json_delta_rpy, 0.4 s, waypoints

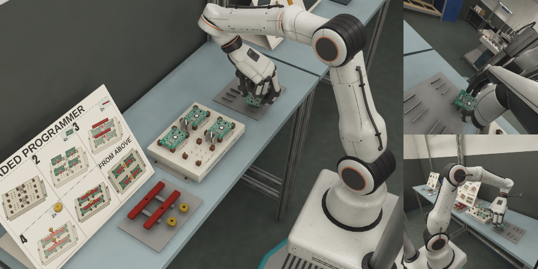R 458 -187 62, -1 0 -100, -99 -11 1, 49, tips 22 30 177, 34 101 178, 9 100 178, -14 58 88, -30 56 80. Base. Camera 20 961 1121, 34 -61 -71, -88 -48 0

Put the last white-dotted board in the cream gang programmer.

{"arm": {"position": {"x": 7.3, "y": 46.4, "z": 31.8}, "rotation": {"roll": 0.1, "pitch": -0.1, "yaw": 23.0}, "grip": 0.25, "thumb": {"thumb_x": -0.1, "thumb_y": 3.9, "thumb_z": -0.9}, "index": {"index_x": -0.1, "index_y": -0.5, "index_z": -0.2}, "middle": {"middle_x": -0.3, "middle_y": -2.1, "middle_z": -1.1}, "ring": {"ring_x": -0.3, "ring_y": 0.3, "ring_z": -0.6}, "little": {"little_x": 0.7, "little_y": -0.1, "little_z": 0.1}}, "base": {"forward": 0.2, "left": 0.2, "turn_left": 0.0}}
